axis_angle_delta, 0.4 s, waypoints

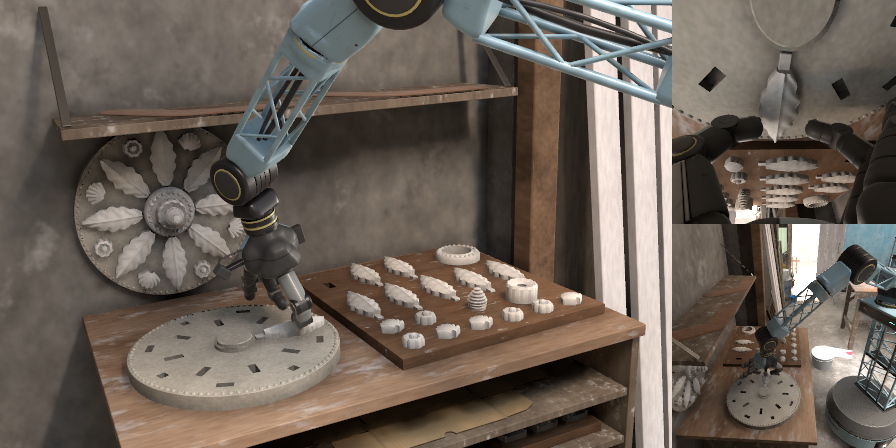R 853 6 56, -3 -28 -96, 92 -39 8, 45, tips 0 -35 158, 30 117 164, 0 34 161, -30 119 162. Base. Camera 36 867 541, 61 -75 -27, -78 -62 -5

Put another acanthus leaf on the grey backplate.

position: 1.9 -8.7 1.0; rotation: 0.08 0.02 1.00 25.3; gripper: 4.9; thumb: 0.0 -0.2 0.1; index: 0.0 0.8 -0.7; middle: 0.0 0.1 0.0; ring: 0.0 0.5 -0.5
base: 0.0 0.0 0.0
